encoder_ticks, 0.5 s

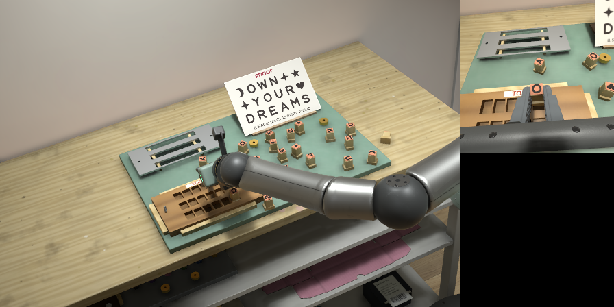R joints -20 86 -81 85 46 35 -131, 600 -388 83, 0 -82 -57, -100 0 0, 17. Torso joints 514. Base. Camera 970 829 1107, -26 -75 -61, -91 41 -12
1815,3027,1131,3014,2573,2450,559,17,514,0,0,2048

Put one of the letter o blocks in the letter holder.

1819,3050,1141,3008,2584,2440,571,0,512,0,0,2048
